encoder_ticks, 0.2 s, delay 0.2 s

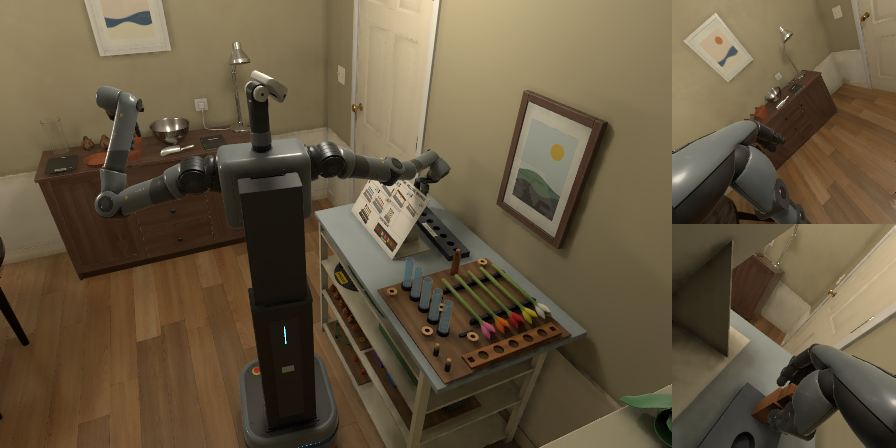R joints 12 64 11 33 91 -63 -67, 401 -755 102, 0 0 -100, 100 10 0, 33, tips 17 22 123, 26 71 125, 6 71 125, -13 41 63. L joints 7 66 43 127 77 -110 22, 417 443 510, 0 0 -100, -100 0 0, 96, tips 17 13 122, 29 -106 123, 6 -107 125, -18 -107 121. Torso joints 818. Base. Camera -1272 104 1186, 80 -21 -56, -25 -97 0
2190,2774,2169,2426,3086,1333,1288,33,17,22,123,26,71,125,6,71,125,-13,41,63,2124,2794,2535,3495,2929,792,2294,96,17,13,122,29,-106,123,6,-107,125,-18,-107,121,818,0,0,2048

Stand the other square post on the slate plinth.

2137,2788,2187,2500,3094,1330,1334,33,17,22,123,25,70,125,6,71,125,-13,41,67,2124,2794,2537,3495,2929,791,2293,96,17,13,122,29,-106,123,6,-107,125,-18,-107,121,818,0,0,2048
